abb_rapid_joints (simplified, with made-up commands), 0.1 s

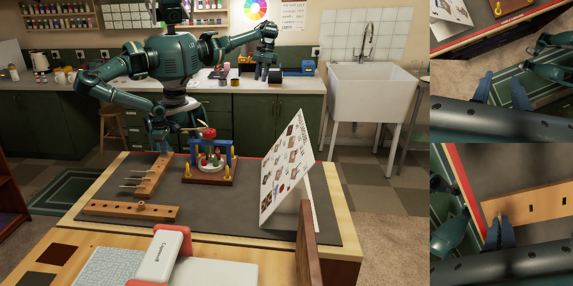R joints 89 54 -126 127 -114 62 30, 313 -215 53, 0 0 -100, 76 -65 0, 4. L joints 132 71 -119 114 -63 80 -35, 401 272 330, 8 -31 -95, -97 -26 0, 32. Torso joints 449. Base. Camera 1513 -604 734, -77 43 -47, 50 86 -5
T_ROB_R: MoveAbsJ [89.2,53.6,-125.7,126.8,-114.1,61.9,29.8], v10, fine, tool0;
T_ROB_R: g_MoveTo 3.8;
T_ROB_L: MoveAbsJ [132.2,70.7,-119.2,114.1,-63.1,79.6,-35.0], v10, fine, tool0;
T_ROB_L: g_MoveTo 32.2;
Set_torso [448.9];
Set_base [0.0,0.0,0.0];

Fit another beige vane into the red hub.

T_ROB_R: MoveAbsJ [92.5,55.6,-123.8,129.7,-110.4,65.0,30.6], v150, fine, tool0;
T_ROB_R: g_MoveTo 0.0;
Set_base [0.1,0.1,0.0];
